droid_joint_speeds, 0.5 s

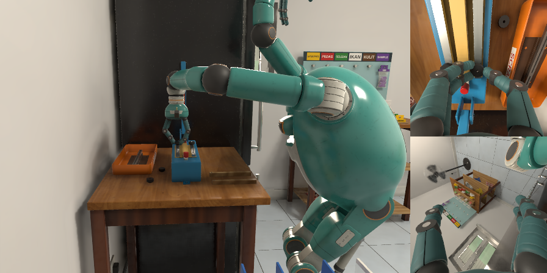R joints 160 -4 41 79 2 115 26, 120 -243 624, -49 -50 -71, 70 26 -66, 126, tips 0 -75 146, 12 74 147, -12 74 147. L joints 120 38 -84 71 -79 87 69, 583 33 99, 0 0 -100, 98 18 0, 14, tips 0 16 144, 12 -15 146, -12 -15 146. Torso joints 393. Base. Camera 307 1211 381, 13 -97 -21, -99 -14 1

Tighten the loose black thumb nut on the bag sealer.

[0.00, 0.00, 0.00, 0.00, 0.00, 0.00, 0.00, 0.00, 0.000, 0.000, 0.000, 0.000, 0.000, 0.000, 0.000, 0.000, 0.000, -0.06, -0.03, 0.12, -0.01, -0.09, 0.08, -2.24, 1.00, 0.000, 0.000, 0.000, 0.000, 0.000, 0.000, 0.000, 0.000, 0.000, 0.000, 0.000, 0.000, 0.000]
